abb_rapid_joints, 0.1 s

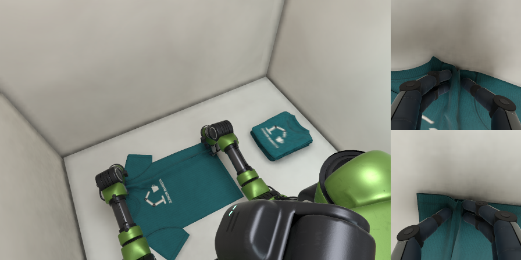R joints 1 14 86 11 -62 163, 617 -216 17, -2 0 -100, -97 -23 2, 18, tips 0 -16 145, 12 20 146, -12 19 146. L joints 1 14 86 11 -62 163, 615 212 18, -2 1 -100, 97 -25 -2, 16, tips 0 17 145, 12 -15 147, -12 -16 147. Torso joints 636. Base. Camera 41 99 1107, 53 -23 -82, -44 -90 -4
T_ROB_R: MoveAbsJ [1.4,13.9,85.7,10.9,-62.1,163.3], vmax, fine, tool0;
T_ROB_R: g_MoveTo 18.1;
T_ROB_R: Set_thumb [0.0,-16.1,145.4];
T_ROB_R: Set_index [11.5,19.5,145.9];
T_ROB_R: Set_middle [-11.5,18.6,146.2];
T_ROB_L: MoveAbsJ [0.9,13.6,86.3,10.6,-62.1,163.1], vmax, fine, tool0;
T_ROB_L: g_MoveTo 15.7;
T_ROB_L: Set_thumb [0.0,17.0,145.1];
T_ROB_L: Set_index [11.5,-15.5,146.6];
T_ROB_L: Set_middle [-11.5,-16.2,146.6];
Set_torso [635.7];
Set_base [0.0,0.0,0.0];

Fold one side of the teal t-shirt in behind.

T_ROB_R: MoveAbsJ [1.4,13.9,85.4,10.9,-61.9,163.3], vmax, fine, tool0;
T_ROB_R: g_MoveTo 10.4;
T_ROB_R: Set_thumb [0.0,-11.1,145.4];
T_ROB_R: Set_index [11.5,16.7,145.9];
T_ROB_R: Set_middle [-11.5,14.6,146.2];
T_ROB_L: MoveAbsJ [0.9,13.7,85.8,10.5,-62.1,163.1], vmax, fine, tool0;
T_ROB_L: g_MoveTo 7.7;
T_ROB_L: Set_thumb [0.0,13.0,145.1];
T_ROB_L: Set_index [11.5,-10.5,146.7];
T_ROB_L: Set_middle [-11.5,-11.2,146.6];
Set_base [0.0,0.1,0.0];
